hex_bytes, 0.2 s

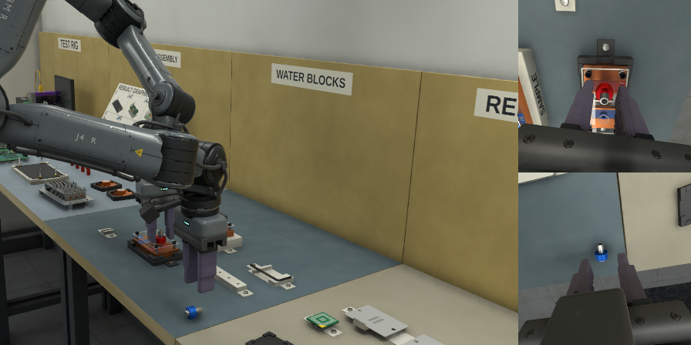R -88 432 926, 0 100 0, 60 0 -80, 34. L -197 450 1191, 0 100 -1, -88 0 -47, 30. Base. Camera 505, 1 25 97, 100 -3 0

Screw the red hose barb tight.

800800800800800800A258008008008047FF40DFFF800800800
